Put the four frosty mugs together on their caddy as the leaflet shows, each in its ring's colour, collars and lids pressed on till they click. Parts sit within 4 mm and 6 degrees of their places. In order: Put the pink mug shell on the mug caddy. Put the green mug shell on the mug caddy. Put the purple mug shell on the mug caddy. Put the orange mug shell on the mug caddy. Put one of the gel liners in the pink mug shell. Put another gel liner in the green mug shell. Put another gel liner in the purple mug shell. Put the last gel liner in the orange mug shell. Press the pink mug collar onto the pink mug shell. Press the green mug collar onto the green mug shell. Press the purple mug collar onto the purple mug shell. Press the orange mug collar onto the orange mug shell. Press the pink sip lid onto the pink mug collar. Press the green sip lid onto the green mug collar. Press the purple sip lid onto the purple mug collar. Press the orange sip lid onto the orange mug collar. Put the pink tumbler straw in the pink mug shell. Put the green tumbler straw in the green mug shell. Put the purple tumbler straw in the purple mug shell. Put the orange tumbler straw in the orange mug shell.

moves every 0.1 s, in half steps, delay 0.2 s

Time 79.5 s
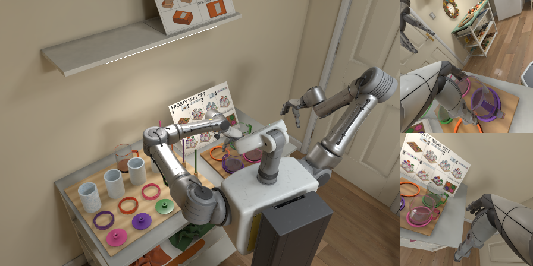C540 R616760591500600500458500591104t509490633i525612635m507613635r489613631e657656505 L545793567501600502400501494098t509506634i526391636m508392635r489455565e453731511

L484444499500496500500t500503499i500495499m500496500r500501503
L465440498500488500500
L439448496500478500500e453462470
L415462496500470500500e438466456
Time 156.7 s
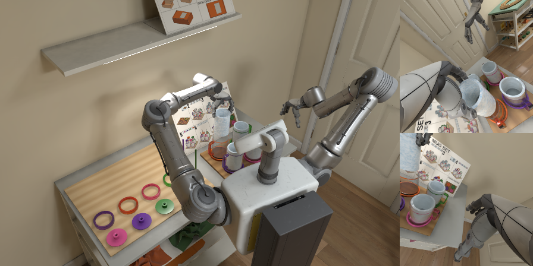C540 R616760591500600500458500591104t509490633i525612635m507613635r489613631e657656505 L528752591500600500414500449075t511495634i526403636m508403635r488453560e457695507

L500532497t499472498
L498530496t499472497
L499540494t499472497e503520510
L499558494t499472497e503526510
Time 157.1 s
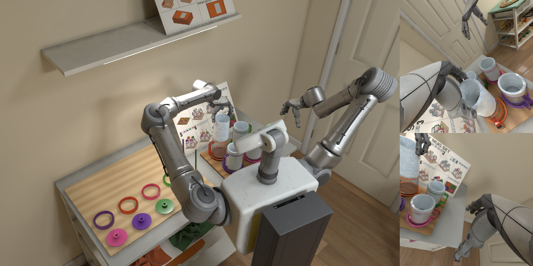C540 R616760591500600500458500591104t509490633i525612635m507613635r489613631e657656505 L528761591501600500414501449075t511495634i526403636m508404635r488453560e455700508

L500572497t499472498
L498576499t499472498
L500568497t499472498
L498556496t499472498
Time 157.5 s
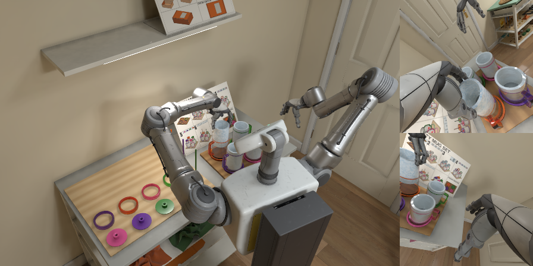C540 R616760591500600500458500591104t509490633i525612635m507613635r489613631e657656505 L528775591501600500414501450075t511495634i526403636m508404635r488453560e455707510

L499542494t499472497e504522505
L501530496t499472497
L501518496t499472497
Lt499472498
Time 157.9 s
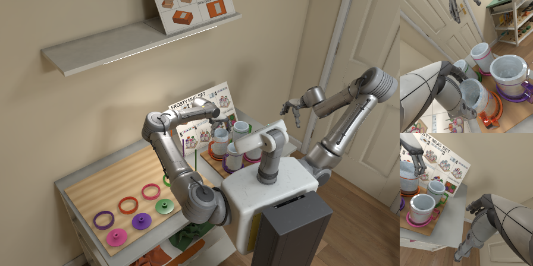C540 R616760591500600500458500591104t509490633i525612635m507613635r489613631e657656505 L528786591501600500414501450075t511495634i526403636m508404635r488453560e456712511

Lt499472498
Lt499472498
Lt499473498m500513499
L500500497t499487500i499506500m500506500
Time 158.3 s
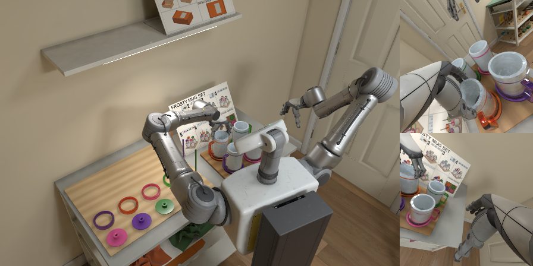C540 R616760591500600500458500591104t509490633i525612635m507613635r489613631e657656505 L528788591501600500414501450075t511495634i526403636m508404635r488453560e456713511

Lt500500499i500499500m500500501
Lt500501500m500499500
Li500499500m500499500
Li500499500m500499499
L500496497t500501500i500498500m500498500
Lt499505500i500495500m500495500r500501501
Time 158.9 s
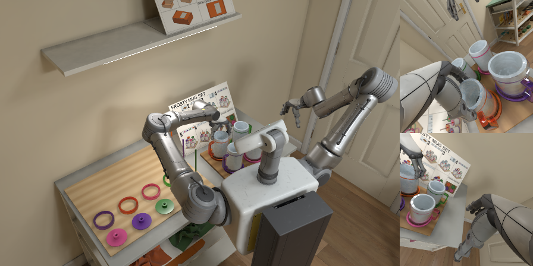C540 R616760591500600500458500591104t509490633i525612635m507613635r489613631e657656505 L528788591501600500414501449080t511497634i526401636m508402635r488453560e456713511

Lt499507500i500494500m500495500r500502505
Lt499504500i499496500r501503507
Li499499500m499498500r501503507
L496484495t500498500r501501506
L493462493t500499500i500499500m499498500r500500504
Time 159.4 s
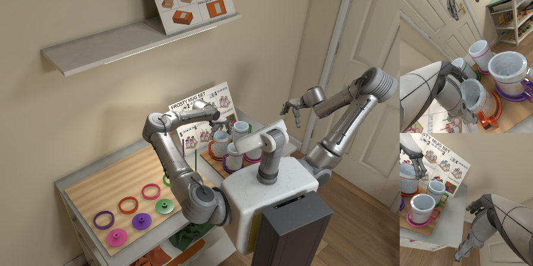C540 R616760591500600500458500591104t509490633i525612635m507613635r489613631e657656505 L528788591501600500414501450091t510504634i526396636m508397635r489455565e456713511

L481452482t499504500i500496500m500495500
L466458469t499508499i500492499m500492500e468470475
L443472455m500493500
L426488441
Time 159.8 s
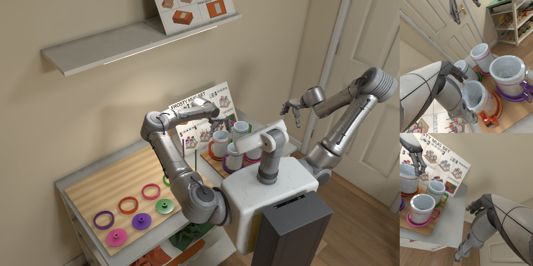C540 R616761591500600500458500591104t509490633i525612635m507613635r489613631e657656505 L525781589501600501414501449096t510505634i526393636m507393635r489456571e451707508

L415502433
L412508431e427496437
L413514429e433500436
L416520432e437508436
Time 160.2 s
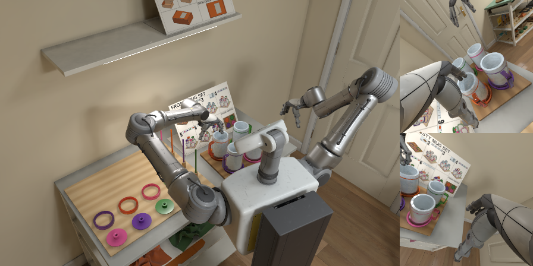C540 R616760591500600500458500591104t509490633i525612635m507613635r489613631e657656505 L510779577501600501414501449104t509510633i526388635m507387635r489456571e436704495

L416526432e439516433
L415528433e443518431
L414532430e449520433
L413532432e452522430
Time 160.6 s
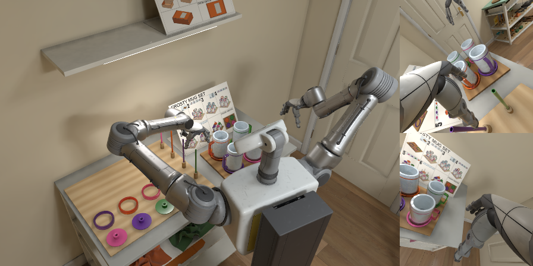C540 R616760591500600500458500591104t509490633i525612635m507613635r489613631e657656505 L492784563501600501414501449104t509510633i526388635m507387635r489456571e422706480

L416532432e456522427
L416532432e461520426
L418530433e467518428
L417530434e472516429
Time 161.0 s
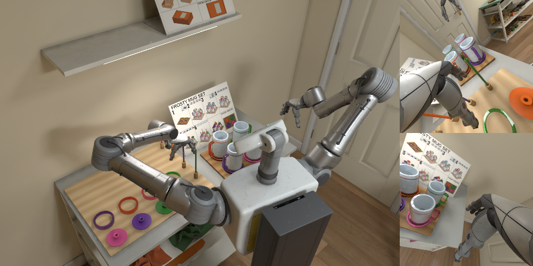C540 R616760591500600500458500591104t509490633i525612635m507613635r489613631e657656505 L477790551501600501414501449104t509510633i526388635m507387635r489456571e414709468

L417530434e474518428
L418530433e479518432
L421530435e484514435
L425528440e489512443
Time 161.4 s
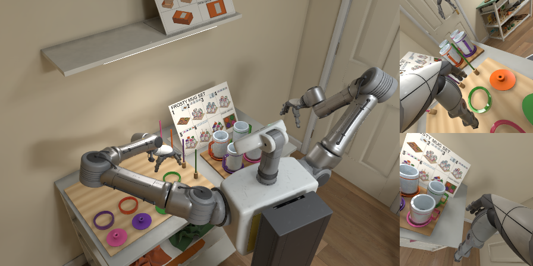C540 R616760591500600500458500591104t509490633i525612635m507613635r489613631e657656505 L457797535501600501414501449104t509510633i526388635m507387635r489456571e407713447

L436522448
L455516463
L473510479
L488504489
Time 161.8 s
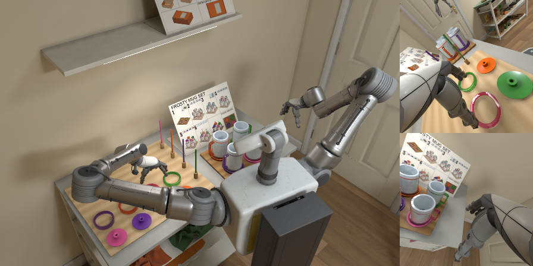C540 R615760591500600500458500591104t509490633i525612635m507613635r489613631e657656505 L442803524501600501414501449104t509510633i526388635m507387635r489456571e405715435

L495500494
hold
hold
hold
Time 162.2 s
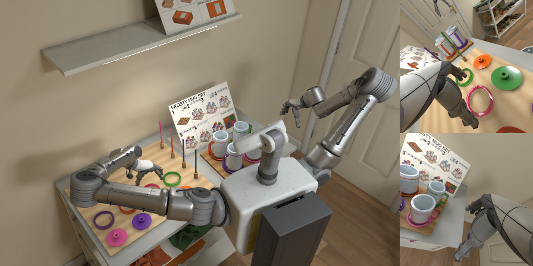C540 R615760591500600500458500591104t509490633i525612635m507613635r489613631e657656505 L439804522501600501414501450104t509510633i526388635m507387635r489456571e405715434

hold
hold
L504498501
hold
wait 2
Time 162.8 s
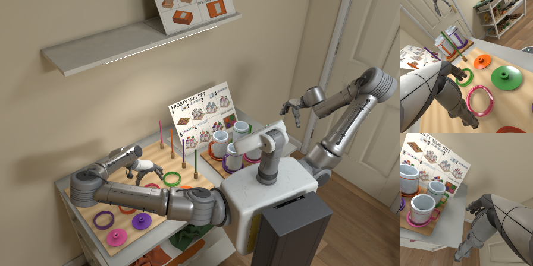C540 R615760591500600500458500591104t509490633i525612635m507613635r489613631e657656505 L440804522501600500414501449104t509510633i526388635m507387635r489456571e405715434

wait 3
L501522498
L501544498
L501556498
L501554498e500526522
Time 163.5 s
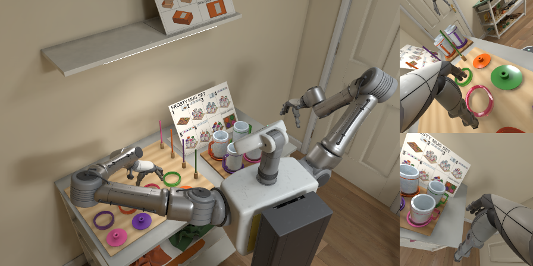C540 R616760591500600500458500591104t509490633i525612635m507613635r489613631e657656505 L440809522501600500414501450104t509510633i526388635m507387635r489456571e404717436

L501544498e501518520
L500532497500500500500
L501524498
L501520498
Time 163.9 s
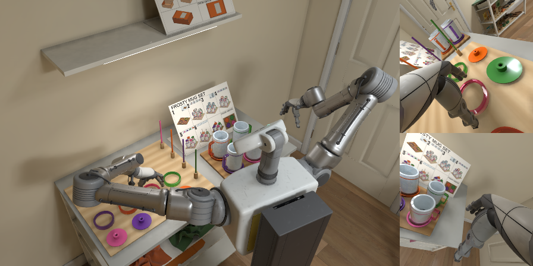C540 R615760591500600500458500591104t509490633i525612635m507613635r489613631e657656505 L440818522501600500414501449104t509510633i526388635m507387635r489456571e404722439

L501512498
hold
hold
hold
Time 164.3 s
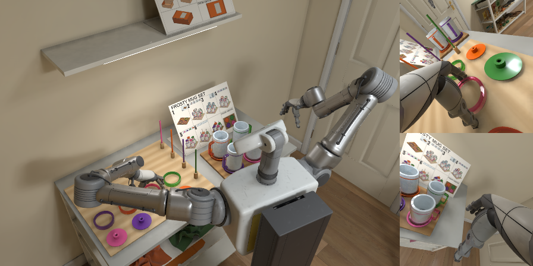C540 R615760591500600500458500591104t509490633i525612635m507613635r489613631e657656505 L440821522501600500414501450104t509510633i526388635m507387635r489456571e404724440

Lt501493501i500506501m500503500
Lt502490501i500509501m500507500
Lt502488501i500511500m500510500
Lt501495500i500504500m500511500
Lt500501500i500498500m500505500
Lt500493501i500504501m500502500
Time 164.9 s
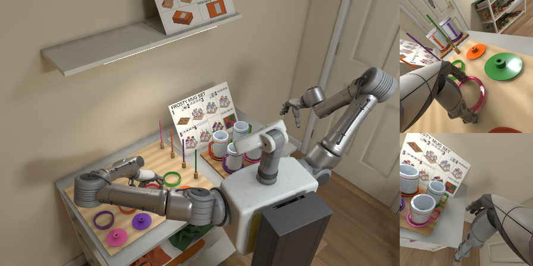C540 R615760591500600500458500591104t509490633i525612635m507613635r489613631e657656505 L440821522501600500414501450090t510501634i526396636m507394635r489456571e404724440

Lt501478501i499511501m500507500r500500498
Lt502465498i499517500m500513499r500500497
Lt502462497i499518501m500517499r500500497
Lt502464497i499519501r500500497
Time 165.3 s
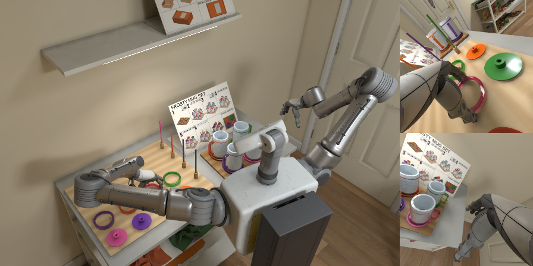C540 R615760591500600500458500591104t509490633i525612635m507613635r489613631e657656505 L440821522501600500414501450086t510499634i526397636m507397635r489456570e404724440

Lt502465497i498520501r500500497
Lt502465497r500500497
Lt502465497r500499497
L503486500t502465497r500499497
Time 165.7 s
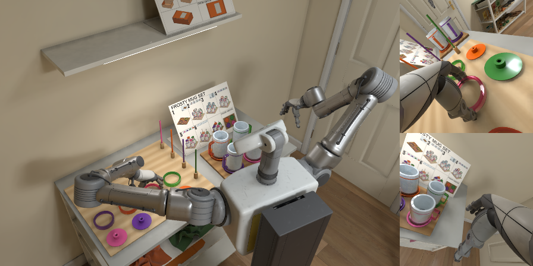C540 R615760591500600500458500591104t509490633i525612635m507613635r489613631e657656505 L440821522501600500414501450084t511498634i526397635m507397635r489456566e404724440

L504462501t502465497r500499497
L518436505t502465497r500499497
L537418514t502465497
L552412524t502465497r500499499e507456515
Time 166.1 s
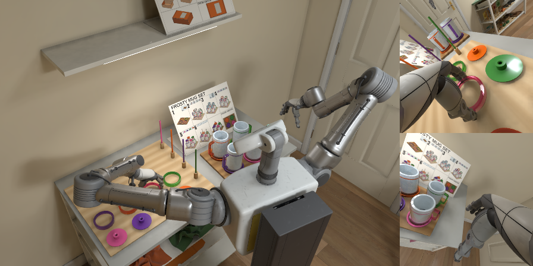C540 R615760591500600500458500591104t509490633i525612635m507613635r489613631e657656505 L440816522501600500414501449084t511498634i526397635m507397635r489455562e404720438

L563414529t502465497r500499499e510454527
L570418532t501465497
L573418532t501465497
L571418530t501465497
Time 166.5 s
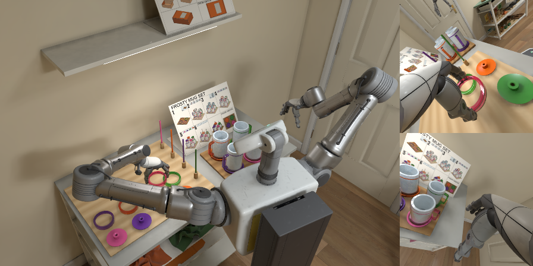C540 R615760591500600500458500591104t509490633i525612635m507613635r489613631e657656505 L450801527501600500414501449084t511498634i526397635m507397635r489454561e406713441

L571418530t501465497
L570420532t501465497e519462545
L572422533t501465497e523460550
L578428535t501465497e527464556
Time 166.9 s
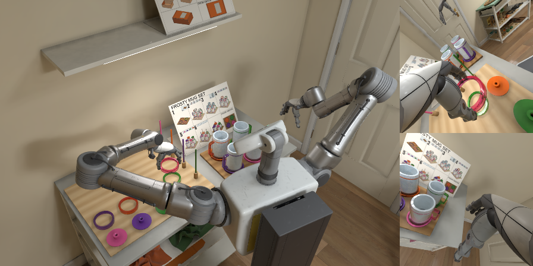C540 R615760591500600500458500591104t509490633i525612635m507613635r489613631e657656505 L465783534501600500414501449084t511498634i526397635m507397635r489454560e408705448

L586442538t501465497e531470563
L591460541t501465497e536476571
L596478545t501465497e543482581
L600492546t501465497e550486586
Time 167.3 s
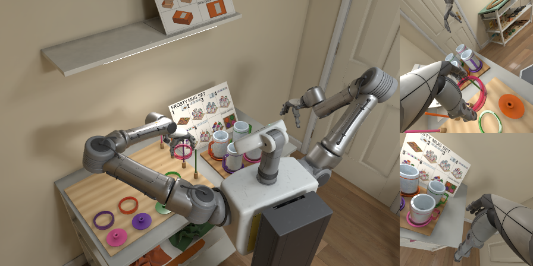C540 R616760591500600500458500591104t509490633i525612635m507613635r489613631e657656505 L481769542501600500414500450084t511498634i526397635m507397635r489454560e414697459

L602498547t501465497e556490588
L600502546t501465497e560494586
L601504544t501465497e565498582
L601508544t501465497e572502582
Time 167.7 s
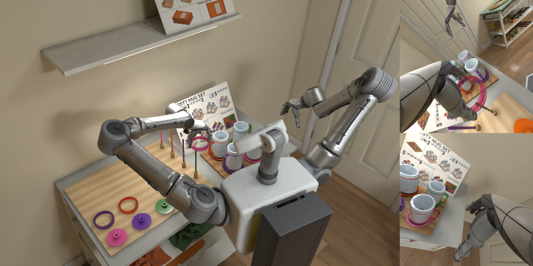C540 R616760591500600500458500591104t509490633i525612635m507613635r489613631e657656505 L505766554501600499414500450084t511498634i526397635m507397635r489454560e428692481

L598510544t501465497e574504576
L599510547t501465497e579504572
L599510547t501465497e581512569
L600510546t501465497e585516564
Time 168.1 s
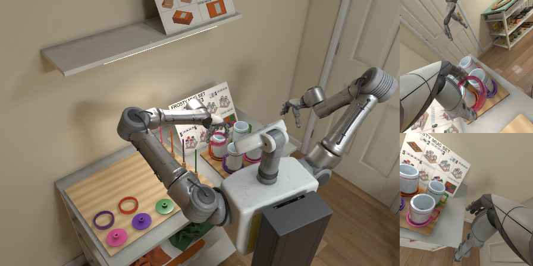C540 R616760591500600500458500591104t509490633i525612635m507613635r489613631e657656505 L526768564501600499414500450084t511498634i526397635m507397635r489454560e444692497

L598510544t501465497e588518559
L597508546t501465497e590524556
L599508547t501465497e594526551
L597510546t501465497e596530545
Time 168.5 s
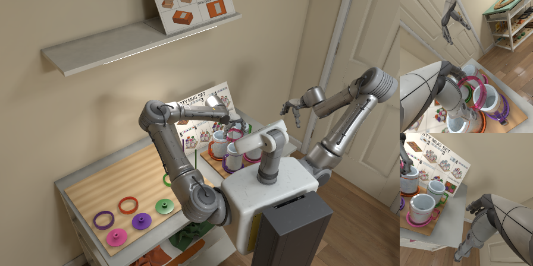C540 R616760591500600500458500591104t509490633i525612635m507613635r489613631e657656505 L548771574501600499414500450084t511498634i526397635m507397635r489454560e463695510

L594510544t501465497e595536539
L578508535t501465497i498521501e581534530
L553506525t501465497e561522518
L531502515t501465497
